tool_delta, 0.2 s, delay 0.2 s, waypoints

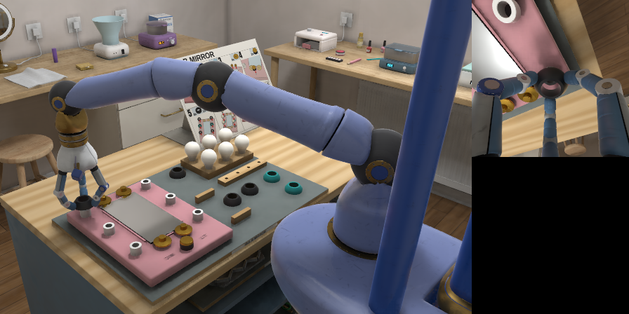R -349 613 962, 0 100 0, -97 0 23, 40, tips 0 -27 146, 25 15 146, -24 13 146. Base. Camera 696, 0 46 89, 100 -1 0

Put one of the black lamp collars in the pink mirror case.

R499499506500500499486t500516493i478487490m520488490 B500500500
